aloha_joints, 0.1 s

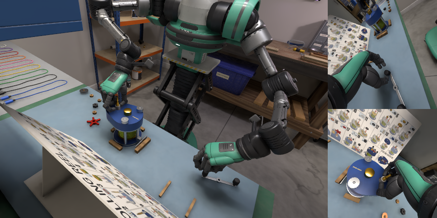R joints 90 32 -103 104 43 -64 90, 522 -20 130, 2 12 -99, 100 -1 2, 10, tips 17 29 106, 17 66 107, 7 43 74, -10 40 66, -21 40 59. L joints 26 50 -15 80 87 -79 -72, 485 350 69, 3 -1 -100, -33 94 -2, 32, tips 15 -23 124, 24 -70 125, 6 -70 125, -10 -40 66, -21 -39 60. Torso joints 291. Base. Camera 857 358 525, -70 -38 -60, -56 82 12
[0.448, 0.878, -0.264, 1.394, 1.523, -1.371, -1.259, 0.33, 0.015, -0.023, 0.124, 0.024, -0.070, 0.125, 0.006, -0.070, 0.125, -0.010, -0.040, 0.066, -0.021, -0.039, 0.060, 1.564, 0.563, -1.797, 1.817, 0.745, -1.110, 1.570, 0.10, 0.017, 0.029, 0.106, 0.017, 0.066, 0.107, 0.007, 0.043, 0.074, -0.010, 0.040, 0.066, -0.021, 0.040, 0.059, 0.291, 0.000, 0.000, 0.000]

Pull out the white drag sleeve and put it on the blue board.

[0.448, 0.879, -0.264, 1.395, 1.523, -1.371, -1.258, 0.33, 0.015, -0.023, 0.124, 0.024, -0.070, 0.125, 0.006, -0.071, 0.125, -0.010, -0.040, 0.065, -0.022, -0.039, 0.060, 1.565, 0.564, -1.797, 1.818, 0.746, -1.110, 1.570, 0.09, 0.017, 0.029, 0.106, 0.017, 0.061, 0.108, 0.007, 0.043, 0.073, -0.010, 0.040, 0.067, -0.021, 0.039, 0.060, 0.291, 0.000, 0.000, 0.000]
